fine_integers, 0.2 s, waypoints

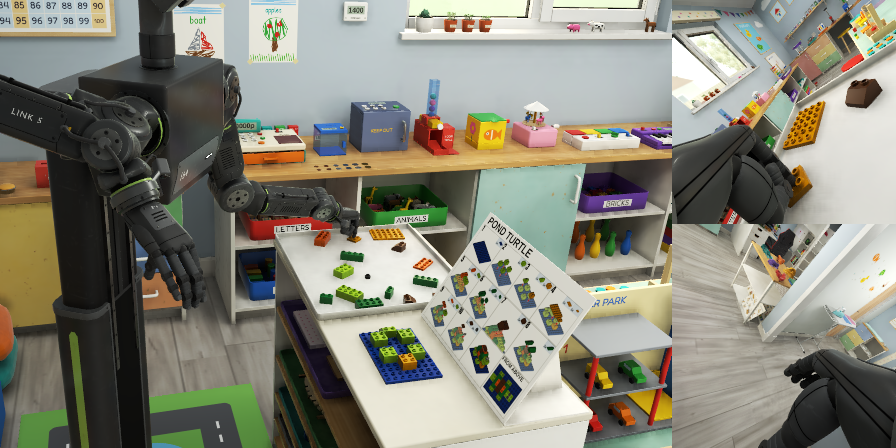R 277 -442 421, -1 0 -100, 92 -39 0, 81, tips 13 -10 103, 18 89 104, 3 90 105, -11 90 102, -24 88 86. L 311 673 21, 14 28 -95, -42 -86 -31, 0, tips 18 -37 68, 14 -41 105, 5 -37 63, -8 -33 56, -19 -32 50. Base. Camera 675 -1260 910, -19 90 -40, 97 23 5
27656,-44155,42142,-26157,-17355,73,8060,1258,-1040,10328,1773,8902,10426,334,8964,10527,-1051,8993,10217,-2364,8786,8575,31109,67279,2087,-27633,6357,-1063,0,1770,-3665,6752,1421,-4141,10500,515,-3673,6281,-845,-3341,5594,-1901,-3208,5024,0,0,0

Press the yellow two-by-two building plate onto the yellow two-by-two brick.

27668,-44136,42149,-26152,-17352,77,8060,1252,-1034,10329,1776,8897,10428,330,8961,10529,-1056,8989,10218,-2368,8783,8577,31209,67207,2368,-27650,6364,-1061,0,1770,-3676,6726,1364,-4132,10531,508,-3603,6300,-843,-3342,5586,-1892,-3191,5025,-15,0,1
